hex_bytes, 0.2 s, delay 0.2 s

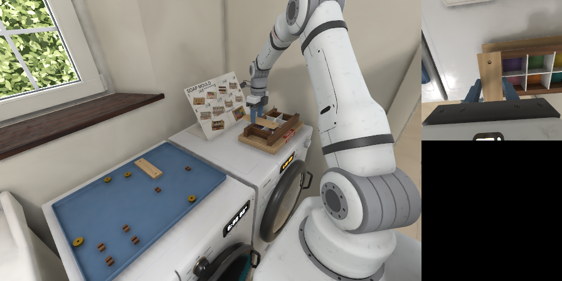R 188 423 824, -1 100 -1, 69 1 72, 45. Base. Camera 1424, -4 54 84, 100 7 0

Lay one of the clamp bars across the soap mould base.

8067FC818800800800AD4800800800
